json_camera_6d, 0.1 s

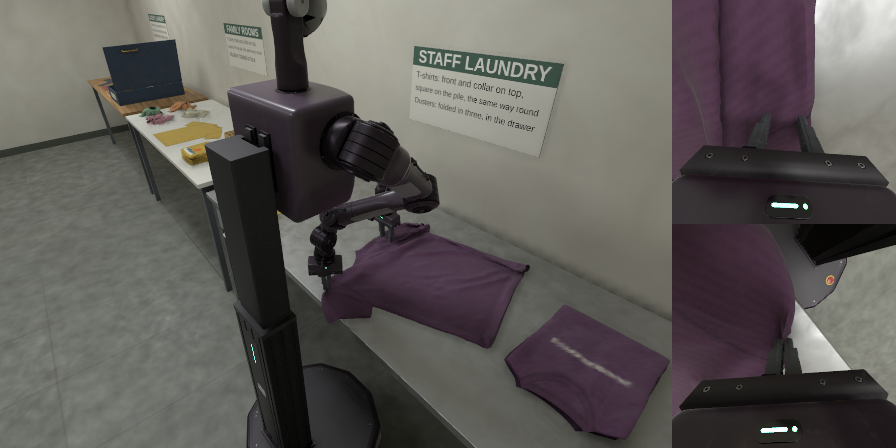R -32 211 1308, 3 80 61, -100 4 0, 3. L 205 50 1543, 10 81 58, -62 -40 67, 38. Base. Camera 1693, -4 -84 -54
{"right": {"position": [-0.032, 0.211, 1.308], "rotation": [0.026, 0.605, -0.796, -0.999, 0.043, -0.001], "gripper": 0.003}, "left": {"position": [0.205, 0.050, 1.543], "rotation": [-0.774, 0.431, -0.463, -0.624, -0.402, 0.670], "gripper": 0.038}, "base": [0.000, 0.000, 0.000]}

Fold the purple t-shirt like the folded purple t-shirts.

{"right": {"position": [-0.031, 0.212, 1.309], "rotation": [0.027, 0.605, -0.796, -0.999, 0.043, -0.001], "gripper": 0.006}, "left": {"position": [0.205, 0.051, 1.544], "rotation": [-0.773, 0.438, -0.459, -0.625, -0.402, 0.669], "gripper": 0.030}, "base": [0.000, 0.000, 0.000]}
